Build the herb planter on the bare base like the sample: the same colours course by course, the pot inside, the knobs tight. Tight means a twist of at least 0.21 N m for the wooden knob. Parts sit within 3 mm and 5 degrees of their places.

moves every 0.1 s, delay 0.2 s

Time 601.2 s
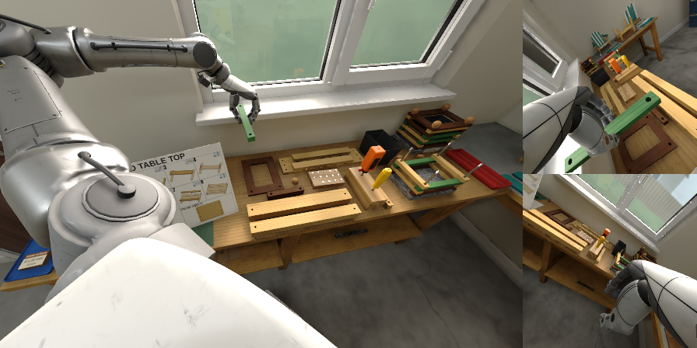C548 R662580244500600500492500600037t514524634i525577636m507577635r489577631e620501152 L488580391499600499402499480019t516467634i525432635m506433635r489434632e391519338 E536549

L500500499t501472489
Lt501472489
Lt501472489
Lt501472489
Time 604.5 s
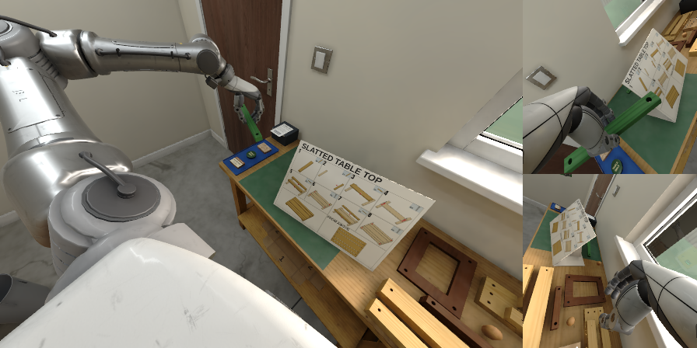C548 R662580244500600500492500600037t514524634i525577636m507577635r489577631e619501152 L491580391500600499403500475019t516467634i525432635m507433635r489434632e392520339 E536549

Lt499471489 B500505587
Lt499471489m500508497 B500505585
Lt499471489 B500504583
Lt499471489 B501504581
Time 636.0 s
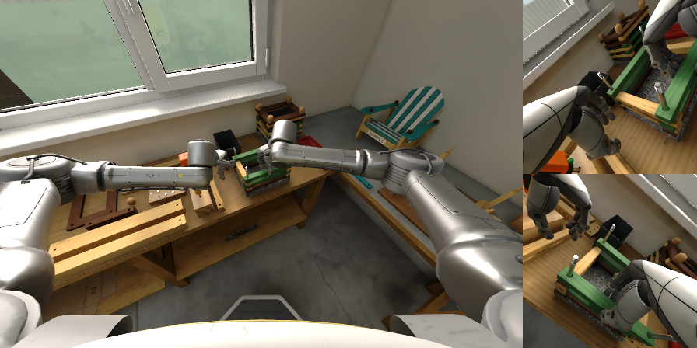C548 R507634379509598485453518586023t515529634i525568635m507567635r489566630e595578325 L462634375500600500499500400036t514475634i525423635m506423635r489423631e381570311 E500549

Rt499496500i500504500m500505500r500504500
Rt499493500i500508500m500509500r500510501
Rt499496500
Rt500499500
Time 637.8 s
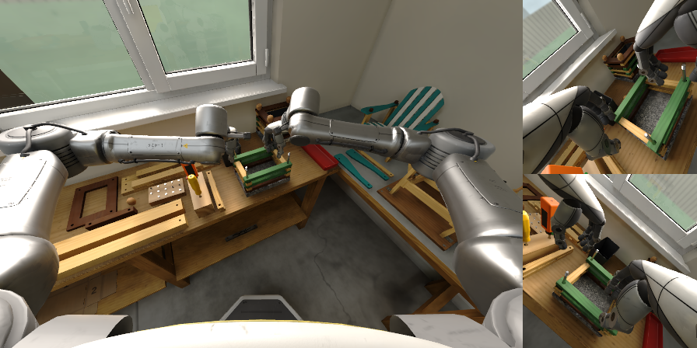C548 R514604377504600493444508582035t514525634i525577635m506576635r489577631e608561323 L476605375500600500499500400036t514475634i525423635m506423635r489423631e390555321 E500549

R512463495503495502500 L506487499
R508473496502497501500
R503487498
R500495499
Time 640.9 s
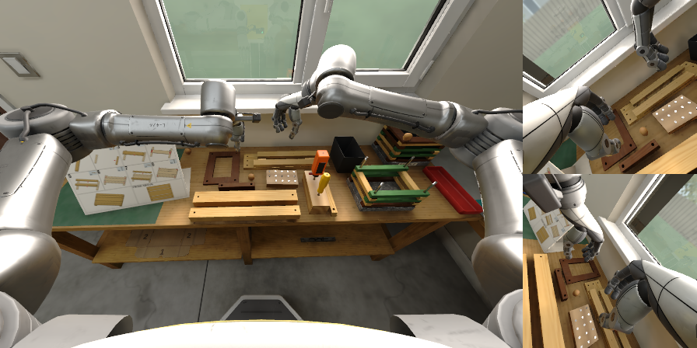C548 R522582375501600500436501577036t514525634i525577635m506576635r489577631e619549319 L482594375501600500499500400036t514475634i525423635m506423635r489423631e396549325 E500549

hold
hold
hold
hold
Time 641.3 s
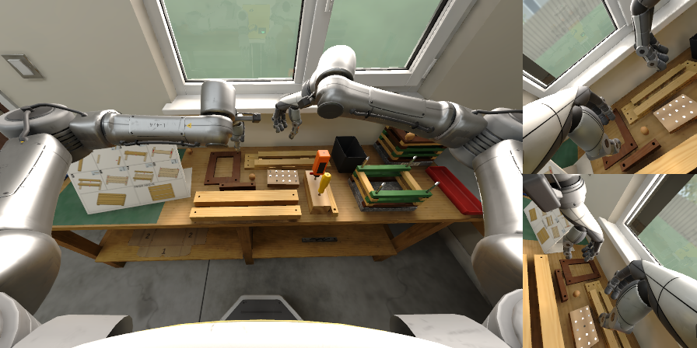C548 R521582375500600500436500577036t514525634i525577635m506576635r489577631e616549319 L481594375500600500499500400036t514475634i525423635m506423635r489423631e393549324 E500549

hold
hold
R493508499500503500500t500503500i500498500m500497500r500496500 L490499499500505500500
R484518499500506500500i500497500 L477499499500511500500
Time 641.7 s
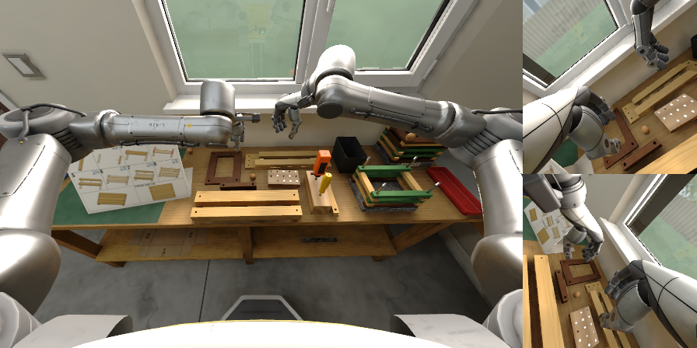C548 R521582375500600500436501577036t514525634i525577635m506576635r489577631e617549319 L481594375500600500499500400036t514475634i525423635m506423635r489423631e394549324 E500549

R473529499500509500500 L460499499500518500500
R467536499501511500500t500507499i499498500m500498500 L451500499500523500500
R464541499501512500500t500500501i500501500m501500500 L446500499500526499500
R464541499501512500500t500501500i499500500m500499500 L447499498500526499500e456484456
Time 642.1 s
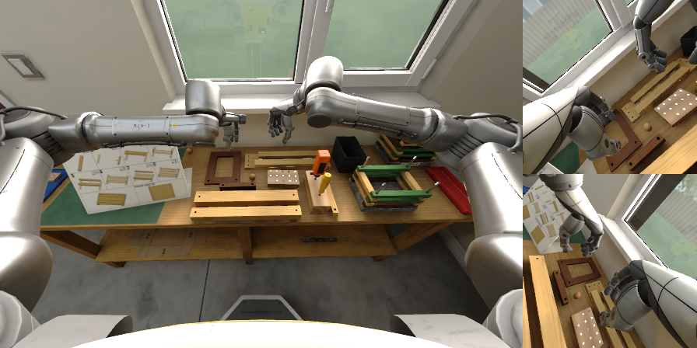C548 R514590375500600499443501582030t515528634i525574635m506573635r489574631e608557324 L470594375500600500481500402036t514475634i525423635m506423635r489423631e379547314 E500549

R465542499500512500500t500498500i500499500m500501500 L450499499500525500500e466480461
R465541499501513500500t500499500 L455499499500522500500
R466542499501513500500 L466499499500517499500
R466542499501513500500 L477498500500512499500
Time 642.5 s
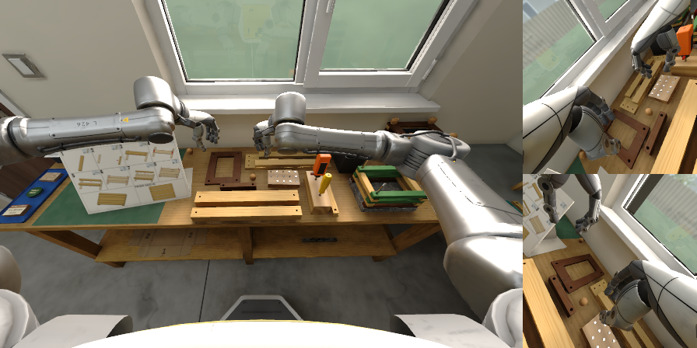C548 R501606375500600499456501590028t515529634i524574635m506573635r489573631e598567327 L452595375500600500451500413036t514475634i525423635m506423635r489423631e367542301 E500549

R466542499500512500500e457528501 L489498499500506500500
R467541499501512500500e457526499
R468538500501512500500e457524497
R470535499501511501500e459522495
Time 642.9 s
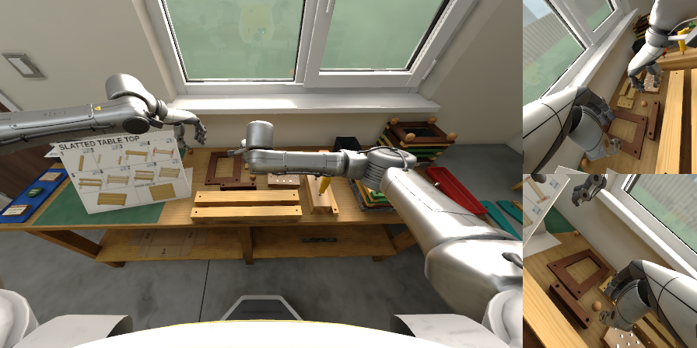C548 R487623375500600499473501596029t515528634i525573635m506574635r489573631e581580329 L441595375501600500436500423036t514475634i525423635m506423635r489423631e362538293 E500549

R477528499501509501500 L501499499
R485519499501506500500
R493509500
hold
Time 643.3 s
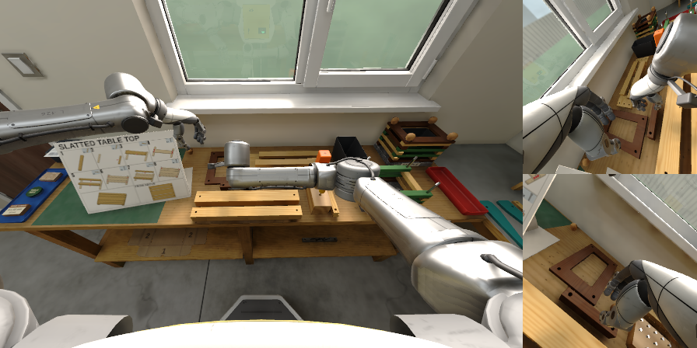C548 R474638376500600500489500599029t515528634i525573635m506574635r489573631e563589327 L441594375500600500436500423036t514475634i525423635m506423635r489423631e363538293 E500549

hold
hold
hold
hold
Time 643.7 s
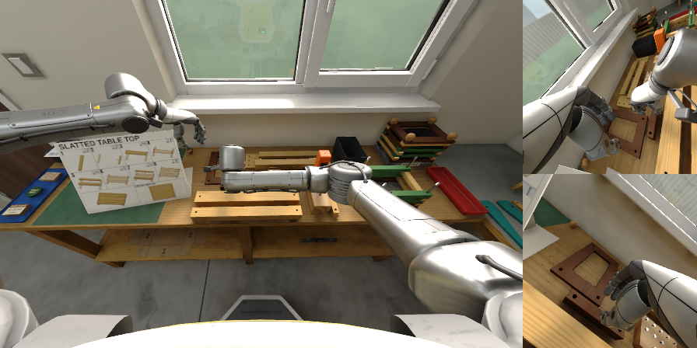C548 R472639376500600500490500599029t515528634i525573635m506574635r489573631e562590327 L441594375500600500436500423036t514475634i525423635m506423635r489423631e362538293 E500549

R502509499
R502519499
R502529499
R502533499e496513492
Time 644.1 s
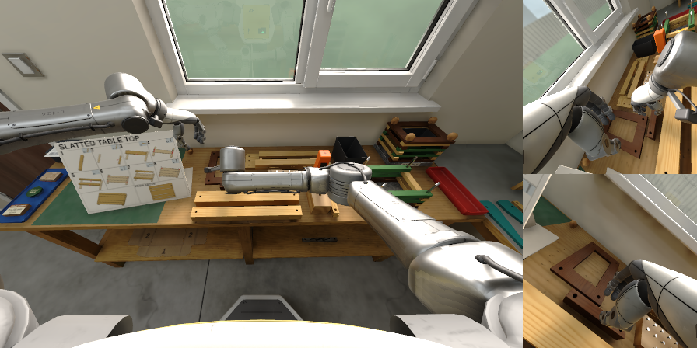C548 R473643376500600500490500599029t515528634i525573635m506574635r489573631e562592326 L441594375500600500436500423036t514475634i525423635m506423635r489423631e362538293 E500549

R501529499e496511493
R501520499e497508495
R501509499
R501502499
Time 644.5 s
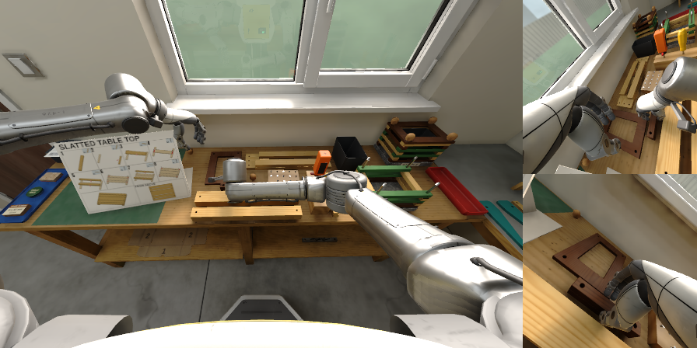C548 R473654376501600500490500599029t515528634i525573635m506574635r489573631e561595323 L441595375500600500436500423036t514475634i525423635m506423635r489423631e362538293 E500549

hold
Rt500502500m500498500r500498500
Rt501505500i500497501m500495500r500495500
R501500499t501505500m500495500
Rt501505500i500496500m500495500r500495500
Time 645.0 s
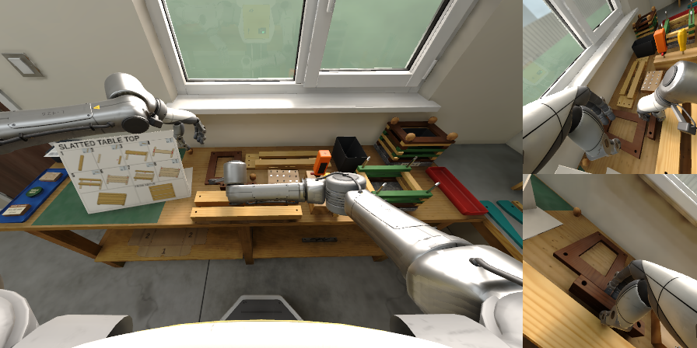C548 R473656376500600500490500599027t515529634i525573635m506572635r489572631e561597322 L441594375500600500436500423036t514475634i525423635m506423635r489423631e362538293 E500549

Rt500501500i500496500m500499500r500496500
Rt501512497i499493498m500497499r500496500
Rt502524491i498487495m500494497r500497499
Rt504532487i498483494m500491496r500495498
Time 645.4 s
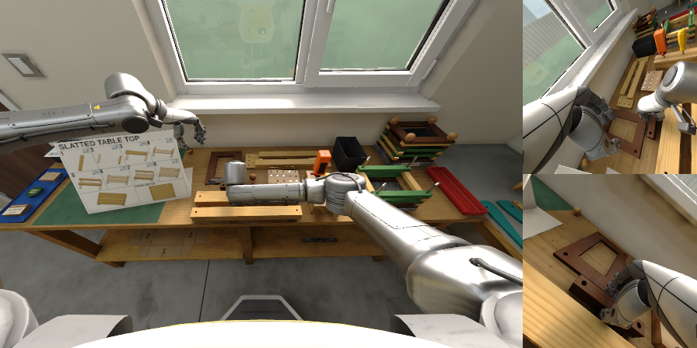C548 R473656376500600500490500599021t515532635i525569636m506569636r489567632e561597322 L441594375500600500436500423036t514475634i525423635m506423635r489423631e362538293 E500549

Rt503531487
Rt503531487i498482493m500491496
Rt503531487
Rt503530487
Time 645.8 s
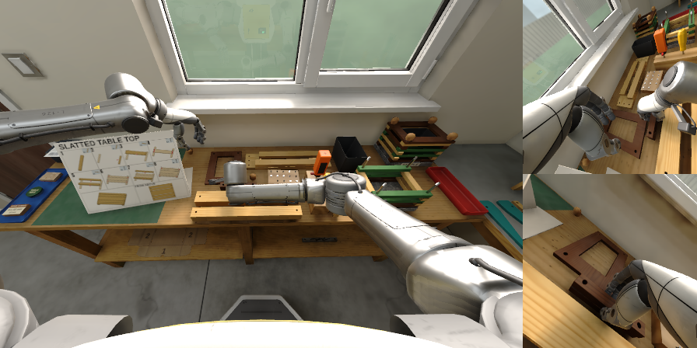C548 R473656376500600500490500599018t516534634i524569635m507568635r489567631e561597322 L441594375500600500436500423036t514475634i525423635m506423635r489423631e362538293 E500549

Rt503530488i499482494
R501496499t503529488i499483494m499491497
R501486498t503530488
R503474498t503529488
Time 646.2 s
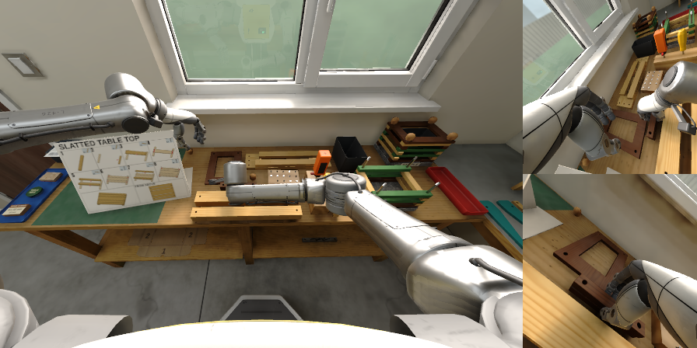C548 R473656376500600500490500599018t516534634i525569635m507568635r489567631e561597322 L441594375500600500436500423036t514475634i525423635m506423635r489423631e362538293 E500549

R511461497500495501500t503529489i498484495e518482510
R520453495500491500500t502528489m500492497e531475512 L503500499i500501500m500501500r500501500
R527449494500487500500t502527490e538472511 L509507499500497501500r500503500
R529449493499486500500t502527490e540471509 L517517499500493501500t500493499i500504500m500502500
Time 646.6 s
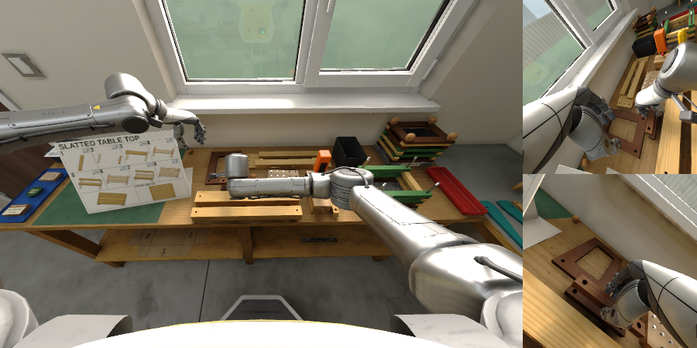C548 R477642375500600501484499599019t516534634i525569635m506568635r489567631e568591326 L442595375500600500436500423035t514475634i525423635m506423635r489423631e363538293 E500549

R530450493499486500500t502526490i498485495e540469507 L526529499500488500500t500500501i500501500m500501500r500501500
R529450493499486500500t502526490r500496499e538467505 L533538499500485500500t500498500i500502500m500503500r500501500
R529449493500485500500t502525491i498486495m500493497e538465502 L537541499501483500500t500491498i499506499m500503499
R530450492500485500500t502525491e539465499 L538541499501483500500t500499500i500501500m500501500
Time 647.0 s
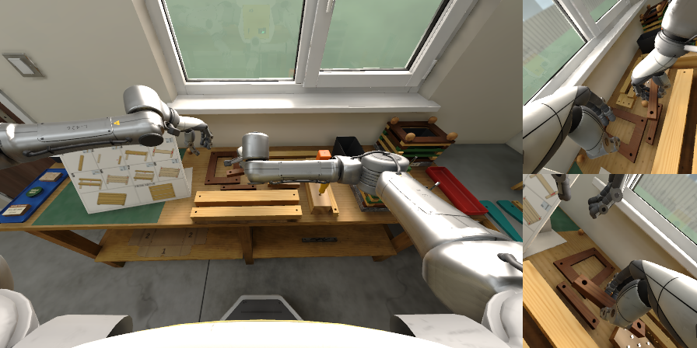C548 R488622372500600501465499594019t516534634i525569635m507568635r489567631e585579328 L450605375500600499448499414031t515473634i525426635m506425635r489426631e367547300 E500549

R534453491499484499500t502525491r500495498e542464495 L538542499501483500500t500498500i500501500m500501500
R538457490499481499500t502526490e545464490 L538542499501483500500t499504501i500498501m500500501
R544463489499478500500t502526490i499485495e551466482 L537542499501483500500
R549470488499476500500t502527490m499492497e554467475 L537542499500483501500i500499500
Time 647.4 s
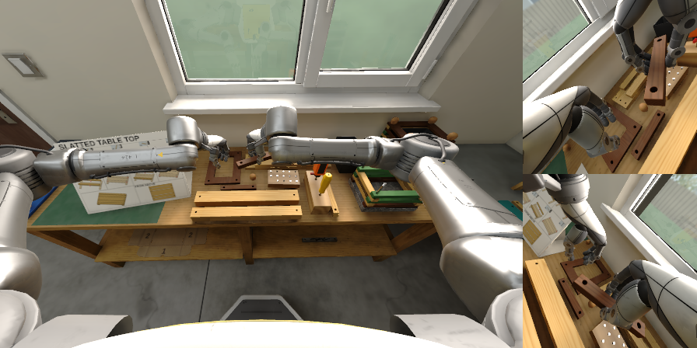C548 R501604369500600501445500583019t516534634i524569635m507568635r489567631e601564326 L465622376500600500470500405026t515469634i525428635m506427635r489426631e378566309 E500549

R553479487499475500500t502528490 L536540499500483501500
R555486487499473500500t502528490 L533536499501485501500
R556493487499472500500t502527490 L525528498501488500500
R556496487499472500500t502527490 L517519499501492500500
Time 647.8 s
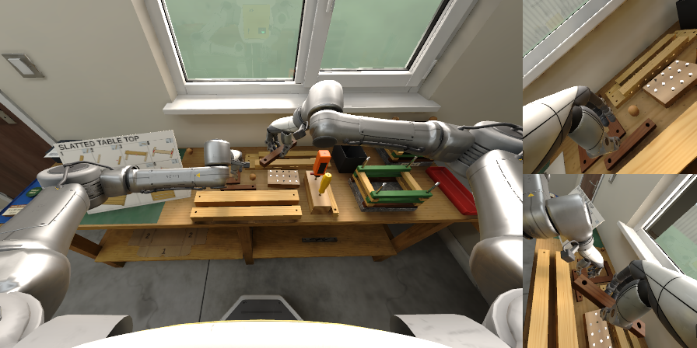C548 R518595365500600500423500563019t516534634i525569635m506568635r489567631e617555318 L477637376500600499491499400028t515471634i525427635m506427635r489427631e390579314 E500549

R556499487499472500500t502527490r500496499 L508510499
R554499487499473500500t502526490m500493497
R552498487499474501500t502526490i498486495
R548499487499475500500t502526490
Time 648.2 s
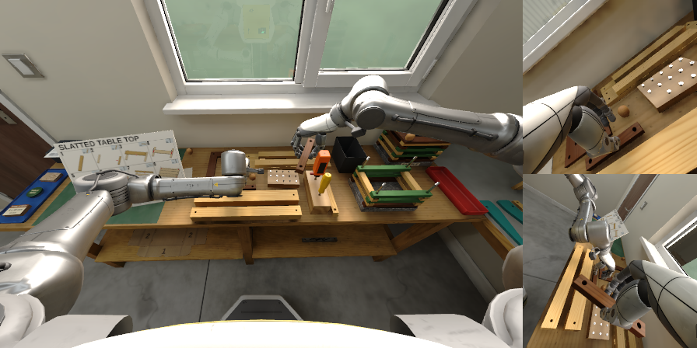C548 R543594359500600501403500524019t516534634i525569635m506568635r489567631e636545300 L483644376500600500500500400028t515471634i525427635m506427635r489427631e400588316 E500549

R538499490499480500500t502526490r500495498
R527499493499486500500t502527490i498485495
R514499497499493500500t502527489m500492497
Rt502528489
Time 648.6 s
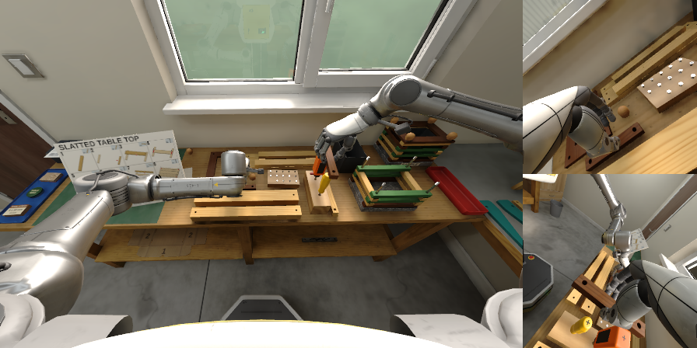C548 R558594356499600500400499498019t516534634i525569635m506568635r489567631e640543294 L483644376500600500500500400028t515471634i525427635m506427635r489427631e400588316 E500549

R499499499t502527489 L499500499500499500500
R498499499500500499500t502528489
Rt502528489
Rt502528489i498484495
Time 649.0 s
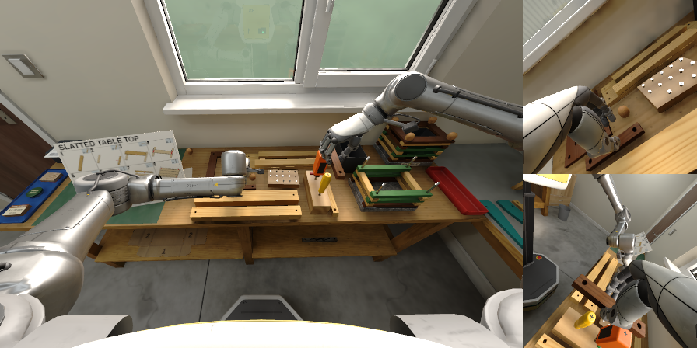C548 R561594355499600500400499494019t516534634i525569635m507568635r489567631e641543293 L483644376500600500501500400028t515471634i525427635m506427635r489427631e400588316 E500549

Rt502528489
Rt502528489
Rt501528489 L498499499
R498499499t501527490
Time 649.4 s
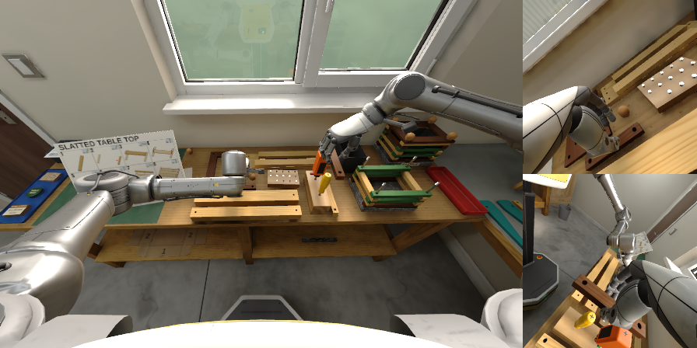C548 R561594355500600500400500494019t516534634i524569636m507568635r489567631e641543293 L483644376500600500501500400028t515471634i525427635m506427635r489427631e401589316 E500549

Rt501527490
Rt501527490i499485495
Rt501527490
Rt501526490
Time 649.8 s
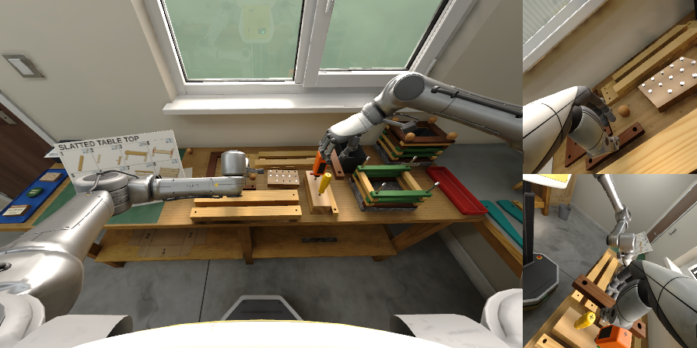C548 R561594356500600500400500494019t516534634i524569636m507568635r489567631e641543293 L483644376500600500501500400028t515471634i525427635m506427635r489427631e400589316 E500549

Rt501526490m499493497r500496499 L499505500e501499501
Rt501526490 L498516502500501500500
Rt501526490 L498524502
Rt501526490 L499527498
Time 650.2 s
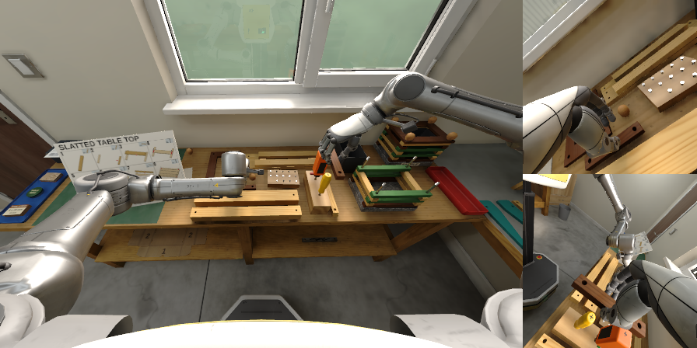C548 R561594356500600500400500494019t516534634i525569636m506568635r489567631e641544293 L483646376500600500501500400028t515471634i525427635m506427635r489427631e400589316 E500549

Rt501526490r500495498 L499520493
Rt501526490 L499510490
Rt501526490
Rt501526490r500496499 L499501500
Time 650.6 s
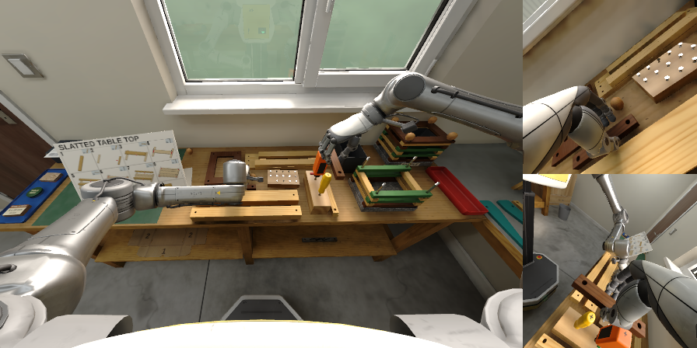C548 R561594355500600500400500494019t516534634i525569636m506568635r489567631e641543293 L483655375500600500500500400027t515470634i525427635m506427635r489427631e401594313 E500549

Rt501527490 L499506505t500502501
Rt500527490 L500513505
Rt500526490r500495498 L499514501e504505499
Rt500526490 L499508499e502502500
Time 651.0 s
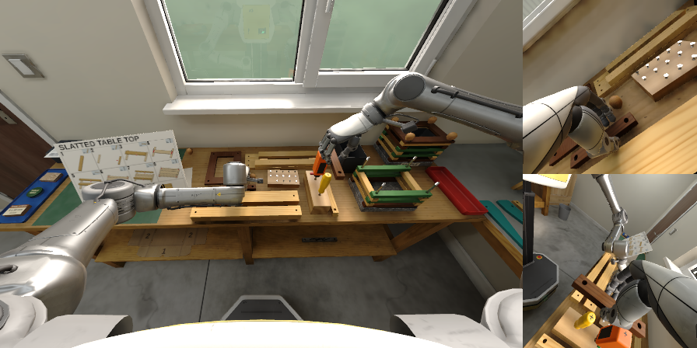C548 R561595356500600500400500494019t516534634i525569636m506568635r489567631e641543293 L483658376499600500500500400028t515471634i525427635m506427635r489427631e402595313 E500549

Rt500526490
Rt500527490r500496499
Rt500527490 Lt501495500i500503500m500504500r500503500
Rt500527490 Lt501494500i500504500m500505500r500504500
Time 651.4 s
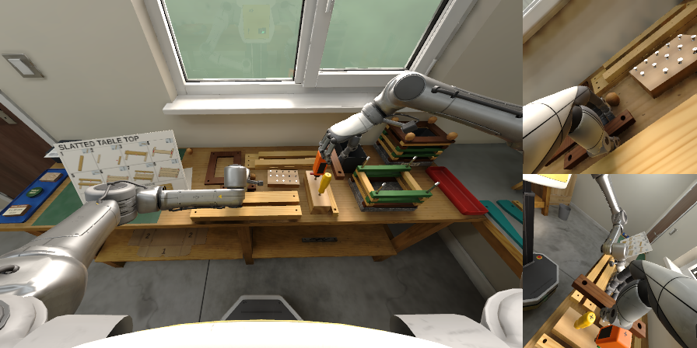C548 R561594356500600500400500494019t516534634i525569636m506568635r489566631e641543293 L483660376500600500500500400028t515471635i525427635m506427635r489427631e403595313 E500549

Rt500526490r500495498 Lt501494500i500505500m500505500r500505500
Rt500526490 Lt500499500i500505500m500502500r500505500
Rt500526490 Lt501492498i500503499m500502499r500505500
Rt500527490 Lt502480493i499508497m500505497r500502499
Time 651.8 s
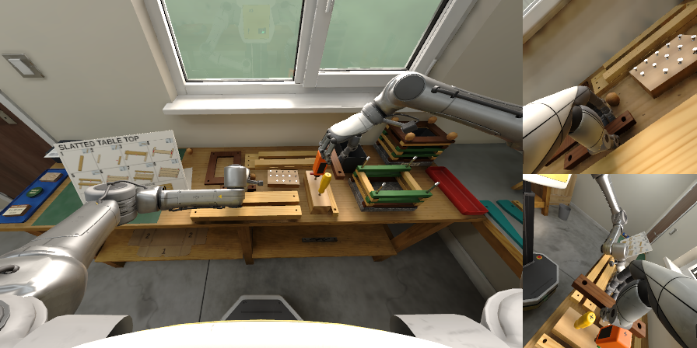C548 R561594356500600500400500494019t516534634i525569636m506568635r489566631e641543293 L483660376500600500500500400021t515468635i525431636m506431636r489432631e402595313 E500549

Rt500527490r500496499 Lt504469488i498513495m500508496r500504499
Rt500527490 Lt503469487i498516494m500509496
Rt500526490 Lt503469488i498517494
Rt499526490 Lt503469488i498518494r500505498
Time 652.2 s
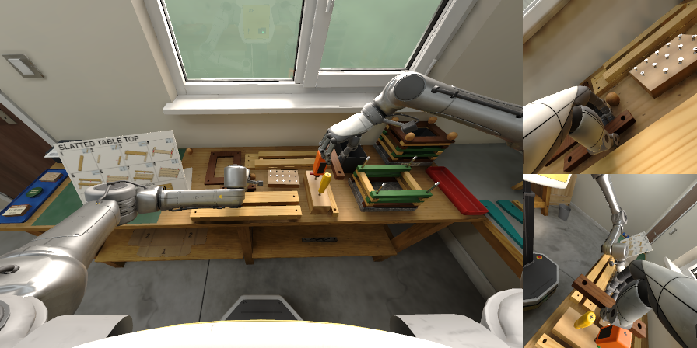C548 R561594356500600500400500494019t516534634i525569636m506568635r489567631e641543293 L483660376500600500500500400018t516465634i524431635m506431635r489432631e402595313 E500549

Rt499526490 Lt503469487r500506498
Rt499526490 Lt503470487i499517494r500505498
Rt499526490 Lt503470488
R499498498t499526490 L499493499t503471488
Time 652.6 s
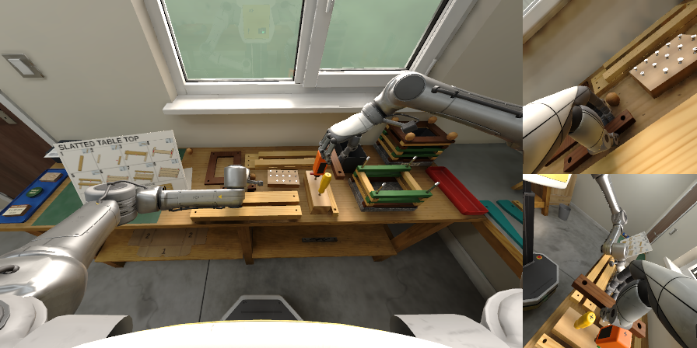C548 R561594356500600500400500494019t516534634i525569636m506568635r489567631e641543293 L483660376500600500500500400018t516465634i524431635m506431635r489433631e402595313 E500549

R499498496t499526490r500495498 L499482499t503471488i498516494
R499497496t499526490 L499468499t502472489m500509497r500504499
Rt499526490 L500455498t502472489e494478511
Rt499527490 L500448498t502472489e494473513
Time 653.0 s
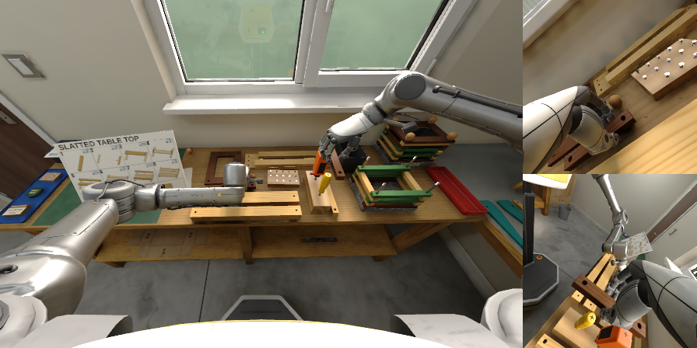C548 R561594355500600500400500494019t516534634i525569636m506568635r488567631e641543293 L483656376500600500500500400018t516466634i525431635m507431635r489432631e402594313 E500549

Rt499527490 L499448499t502472489i498515495r500505498e495472512
Rt499527490 L499456499t502472489e497477510
Rt499526490 L499467499t502473489e499482508
Rt499526490 L499480498t502473489m499508497
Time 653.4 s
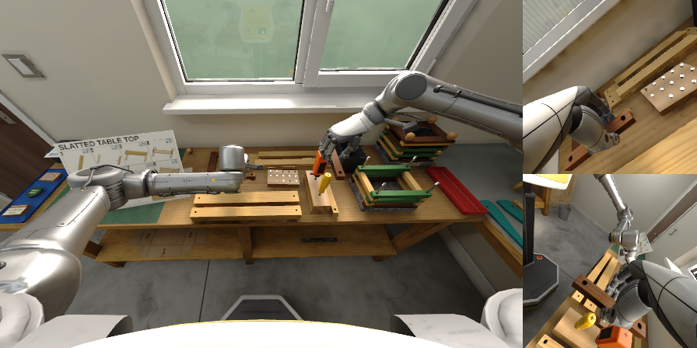C548 R561594355500600500400500494019t516534634i525569636m506568635r488566631e641543293 L483634376500600500500500400018t516466634i525431635m507431635r489432631e398583318 E500549

Rt499526490m500493498 L499490499t502473489
Rt499526490 Lt502472489
Rt498526490 Lt502471489i498516495m500509497
Rt498526490 Lt502471488
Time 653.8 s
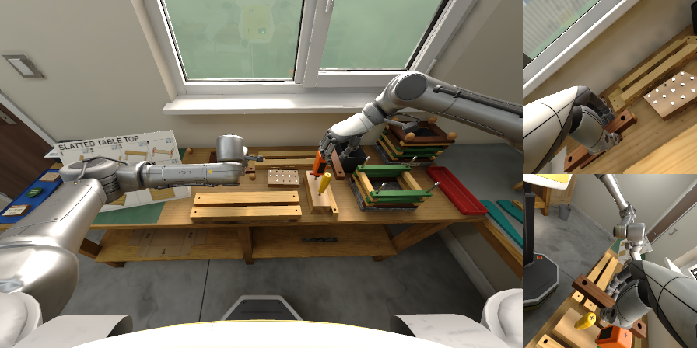C548 R561594355500600500400500494019t516534634i525569636m506568635r488566631e641543293 L483629376500600500500500400018t516466634i525431635m506431635r489432631e398580319 E500549

Rt498525490 Lt502471488 B501497500
Rt498525491 Lt502472489 B504489501
Rt498525491r501496499 Lt502472489 B508477501
Rt498526490 Lt502473490 B513465502
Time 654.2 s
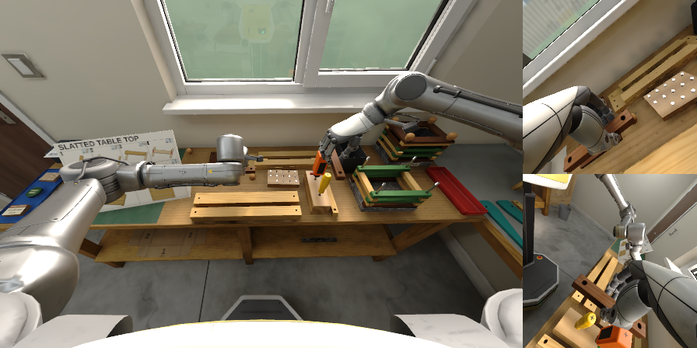C548 R561594355500600500400500494019t516534634i525569636m506568635r488566631e641543293 L483629376500600500500500400018t516466634i524431635m507431635r489432631e398580319 E500549

R505501500t498526490 Lt502473490i499515495m500508497 B517454502
Rt498525491r500495498 Lt502473490 B520445502
Rt498526490 Lt502474490r500504499 B522439502
Rt498526490m500493497 Lt501474490m499508497 B523437503
